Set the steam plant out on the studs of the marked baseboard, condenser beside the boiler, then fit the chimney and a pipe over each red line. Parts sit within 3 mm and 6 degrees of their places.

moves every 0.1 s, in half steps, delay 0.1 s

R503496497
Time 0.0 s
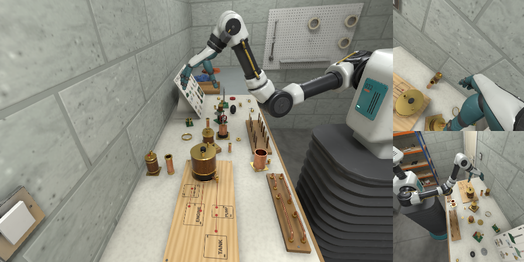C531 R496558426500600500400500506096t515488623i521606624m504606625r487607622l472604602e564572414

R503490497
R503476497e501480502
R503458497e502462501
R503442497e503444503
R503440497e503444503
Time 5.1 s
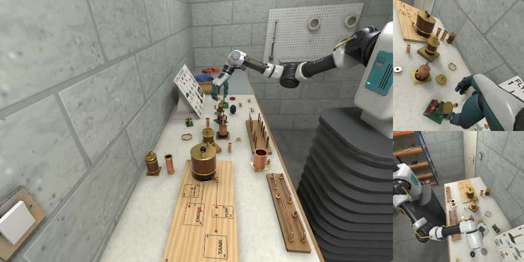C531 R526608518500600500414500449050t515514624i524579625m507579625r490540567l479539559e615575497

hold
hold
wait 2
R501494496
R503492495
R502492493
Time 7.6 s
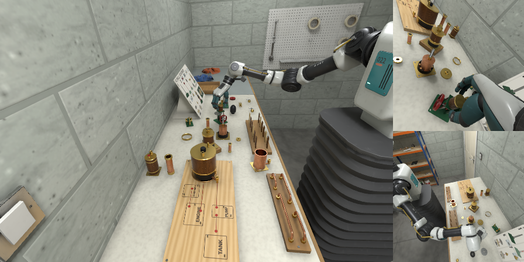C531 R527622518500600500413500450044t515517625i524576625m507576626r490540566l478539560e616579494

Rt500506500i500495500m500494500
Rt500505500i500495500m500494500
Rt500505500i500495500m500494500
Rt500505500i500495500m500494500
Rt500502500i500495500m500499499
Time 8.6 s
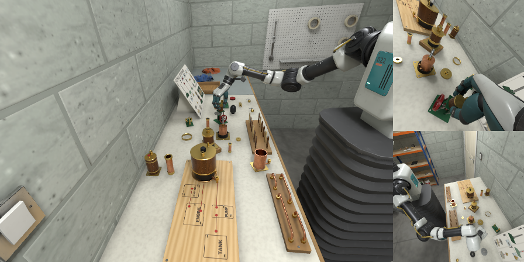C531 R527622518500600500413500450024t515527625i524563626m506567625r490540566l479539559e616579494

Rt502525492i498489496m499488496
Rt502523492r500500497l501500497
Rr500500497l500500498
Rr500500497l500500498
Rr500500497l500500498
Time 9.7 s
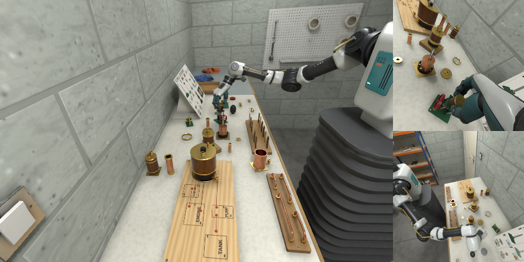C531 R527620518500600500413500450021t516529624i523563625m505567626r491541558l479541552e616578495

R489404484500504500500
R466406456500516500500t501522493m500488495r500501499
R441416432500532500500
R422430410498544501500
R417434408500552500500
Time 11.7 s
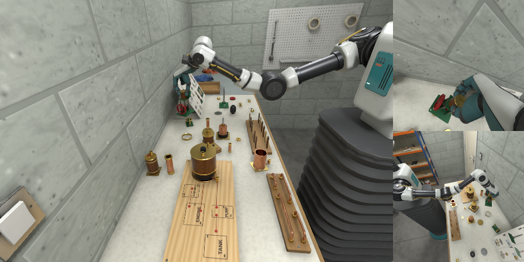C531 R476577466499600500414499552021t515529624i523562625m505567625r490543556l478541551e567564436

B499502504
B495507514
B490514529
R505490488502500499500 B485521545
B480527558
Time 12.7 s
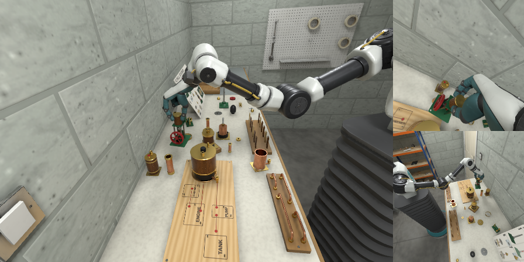C531 R476577391499600500403499523021t514529624i523562625m505567625r490543556l478541551e573564387

B479527559
B483522548
B489516533
B495508517
hold
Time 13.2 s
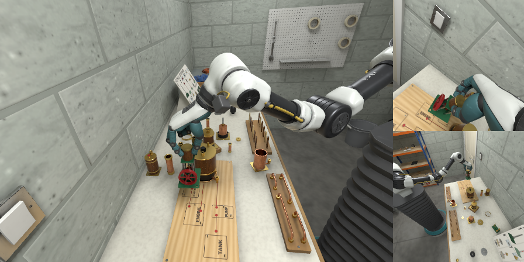C531 R487577350499600500400499506021t514529624i523562625m505567625r490543556l478541551e580564366

hold
hold
hold
hold
hold
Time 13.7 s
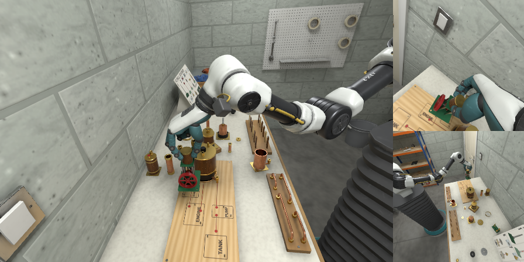C531 R485578351500600500400500506021t514529624i523562625m505567625r490543556l478541551e580564366

hold
hold
hold
hold
R504508501
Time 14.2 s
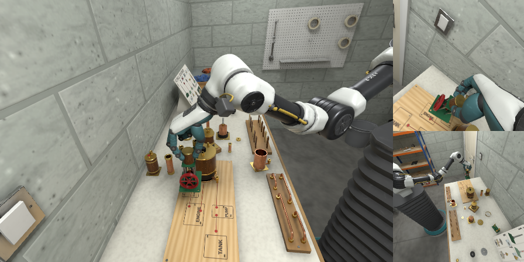C531 R486578350499600500400499506021t514529624i523562625m505567625r490543556l478541551e580564366

R506524499
R506556501
R504576503
R503594505500502500500
R504596503
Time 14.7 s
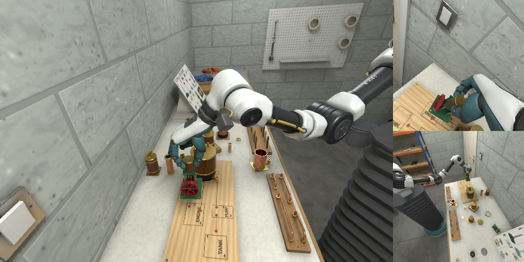C531 R486590351500600500400500506021t514529624i523562625m505567625r490543556l478541551e584572368

R504590503
R504576501
R504554501
R504536501t502522493m501487495
R502516500
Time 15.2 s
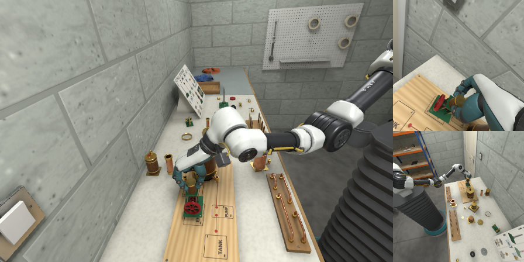C531 R486610351500600500400500507021t514529624i523562625m505567625r490543556l478541551e587578370

hold
hold
hold
hold
R504492499
R504494499500504500500
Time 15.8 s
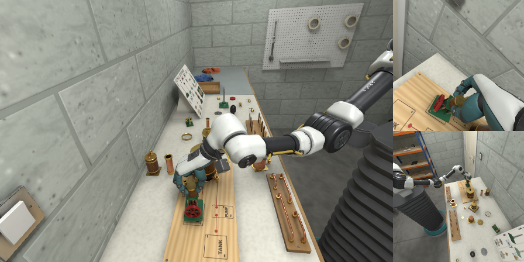C531 R486612352499600500400499507021t514528624i523562625m507567626r490543556l478541551e587578370

R505496497502506500500t503522493
R505498497502510500500
R505498495502510502500
R505498497500510502500
R504502499
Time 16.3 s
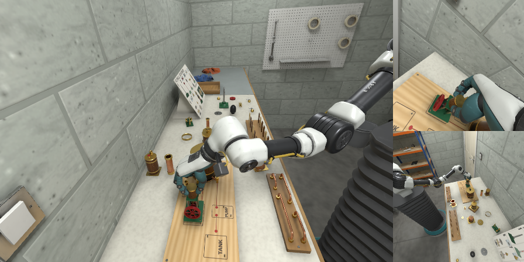C531 R486613351499600501401499514021t515528624i523562625m507567625r490543556l478541551e588578368

R504502501500502500500
R504504501
R502502500
R502504498
R504504499
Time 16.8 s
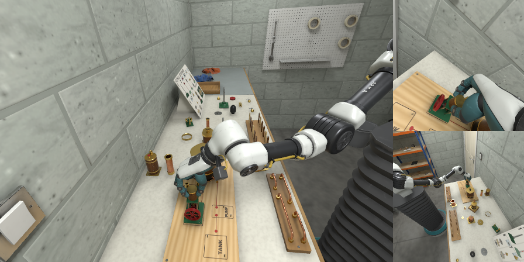C531 R486616351499600501401499515021t515528624i523562625m507567625r490543556l478541551e588579369

R504504499
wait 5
R504496501t504523493
hold
hold
R504498499t501511497i499495499m499493498
Rt499500500i500499500m500499500
Rt500498500i500502500m500502500
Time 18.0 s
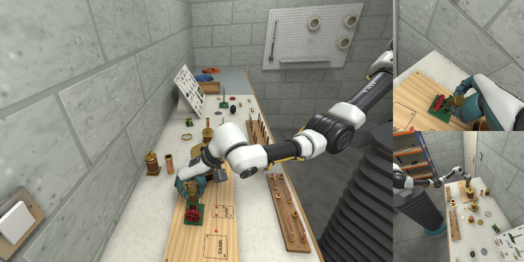C531 R486617351499600501401499515023t515528625i524563625m507568626r490543556l478541551e588579369

Rt500496500i500504500m501504500
Rt500493500i500509500m500507500r500499502l500499501
Ri500509500m500506500r500497503l500498505
Rt500497500i500506500m499501499r500498506
Ri500502500r500499504
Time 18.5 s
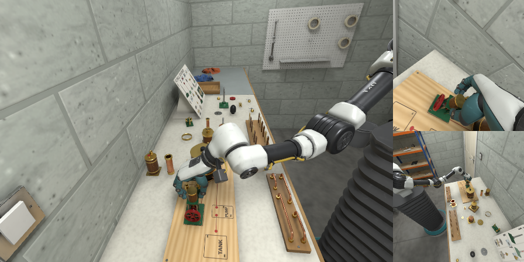C531 R486617351499600501401499515038t515521625i524573625m507575626r490540559l478539555e588579369

R504484499l501500502
R504462501m500499500r500500502l501500502
R509440506
R522428515r500500502l500500502
R544440533504500499500r500500502l500500502
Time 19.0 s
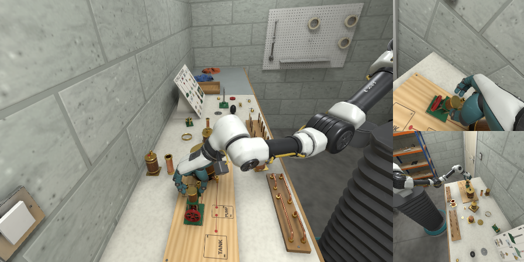C531 R488608352499600500401499515037t515521625i524573625m506573625r490540563l479539558e588579369

R569466555506498499500r500500502
R586492568509498498500r500500502
R595504576509498498500
R595506576511500496500
R593508574513498496500
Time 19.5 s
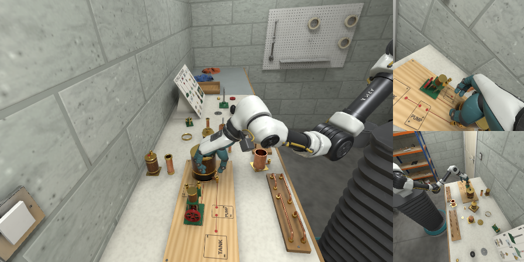C531 R507605369499600507401499514037t515521625i524573625m506573625r490540566l478539559e599595378

R594510572513498496500
R591512573513498496500
R593510574513498496500
R593510574513498496500
R593512574513498496500
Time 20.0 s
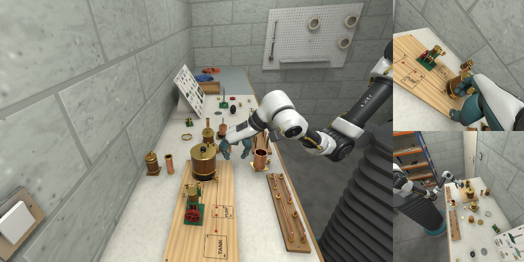C531 R529608387501599517401499512037t515521625i524573625m506573625r490540566l478539559e614607392

R591514575513498496500
R591518573513498496500
R589522573511498498500
R583530566511500498500
R574536558509500498500
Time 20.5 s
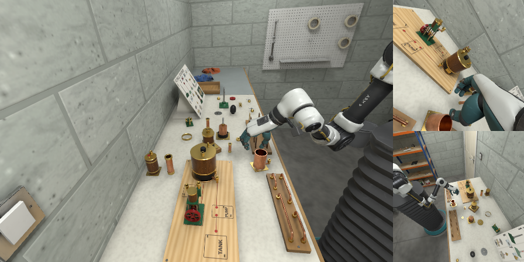C531 R550614405502596526401499510037t515521625i524573625m506573625r490540566l478539559e633611417

R553540539507500497500
R532542523
R513534509
R504518501502500500500
hold
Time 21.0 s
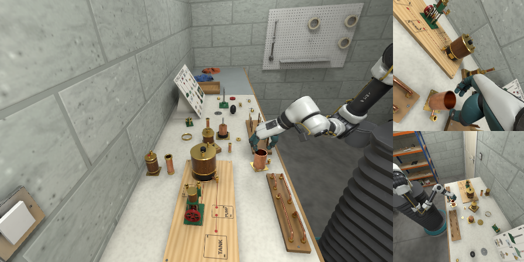C531 R558622412503596529401500510037t515521625i524573625m506573625r490540566l478539559e645609428

hold
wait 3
R497498495
R495498495
hold
hold
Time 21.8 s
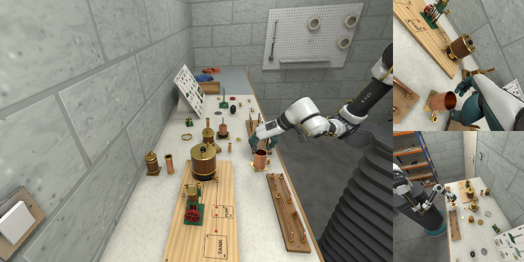C531 R557622412503596530401500510037t515521625i524573625m506573625r490540566l478539559e644610427

hold
Rt500490500i500510500m500511500
Rt500485500i500514500m500515500
Ri500512500
hold
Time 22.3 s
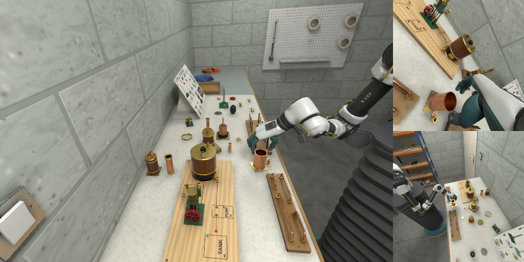C531 R557622412503596530401500510063t515508625i524585625m507586625r490540566l478539559e644610427

hold
hold
R501504496
R501516496
R501528496500498498500
R501534496
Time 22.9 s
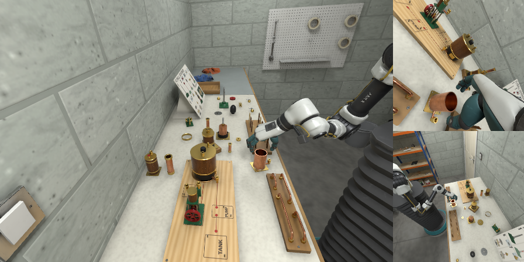C531 R557624411503595530401500510067t515506625i524587625m507587625r490540566l478539559e646610426

R498534498
R498528498
R500518498
hold
hold
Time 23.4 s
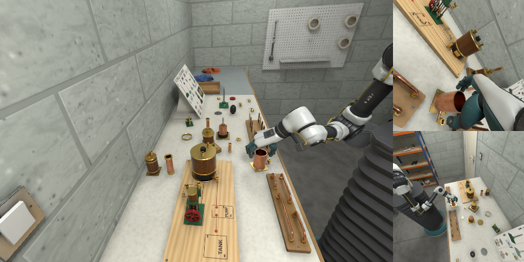C531 R557631411503595530400501509067t515506625i524587625m507587625r490540566l478539559e649611425

hold
Rt500504500i500495500m500495500
hold
Rt500504500i500495500m500495500
Rt500504500i500495500m500495500
Rt500504500i500495500m500495500
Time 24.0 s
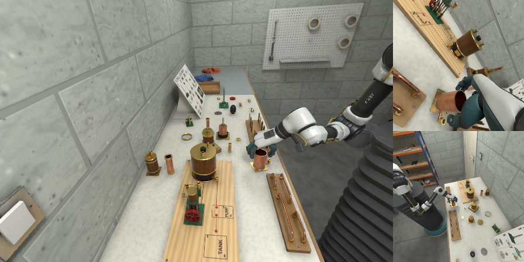C531 R557631411503595530400501509057t515510625i524582625m506582625r490540566l478539559e649611425

Rt500504500i500495500m500495500
Rt500504500i500495500m500495500
Rt500504500i500501500m500495500
Rt500499500i500502500m500495500
Rt500504500i500497500m500499500
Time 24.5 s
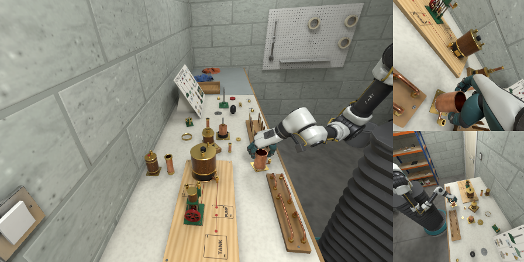C531 R557631411503595530400501509048t515514625i524578625m506575626r490540566l478539559e649611425

Rt501513498i499492499m500495498r500500498l501500499
Rt501523496i499488498m500492497r500500497l501500497
Rt501524495i499489498m499490497
Rt501524495i499487498m499488497r500500497l501500497
Rt502524495r500500497
Rl500500498
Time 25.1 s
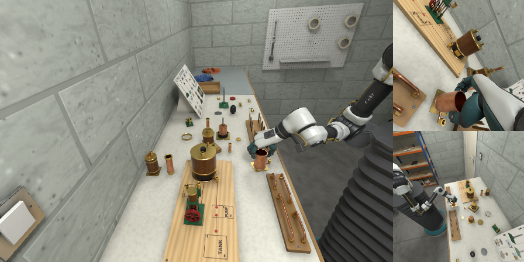C531 R557632411503595530400501509044t515516624i524575625m506574625r490540562l479539556e649611425

Rr500500497l500500498
R498494498
R498478498r500501497l500501498
R497456493
R486442477500496500500
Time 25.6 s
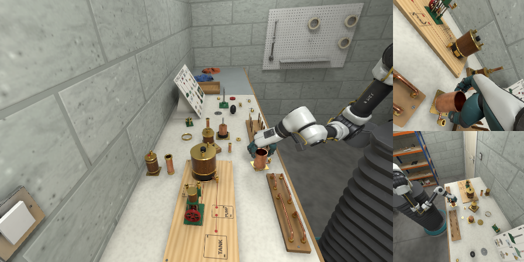C531 R557628411503595530400501509043t515516624i524575626m506574625r491541557l479540552e647610426

R473442454500490500500t501524495r499501499l500501499
R453456421500478500500
R441472398502466500500
R431482386500456500500r500501499l500501499
R429486386500448500500
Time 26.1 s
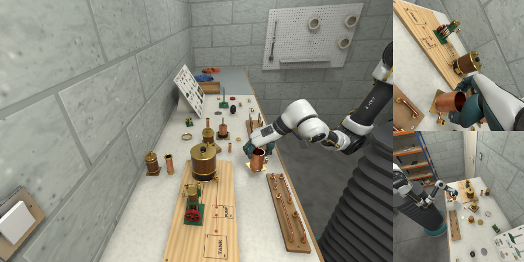C531 R545620393497595530401501489043t515516624i524575626m506574625r490542556l478541551e635614401

R430488390500446500500
R434490393500444502500
R436490393500444502500
R436492393498444502500
R436492393498444500500
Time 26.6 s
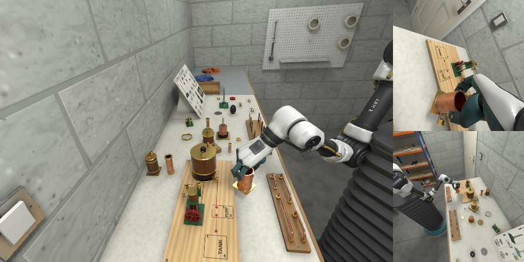C531 R528618367484595526416501446043t515516624i524575626m506574625r490542556l478542551e622609383

R434490393498444500500
R434490393500444500500
R432492391500446502500
R434494393498452502500
R437496398498458500500
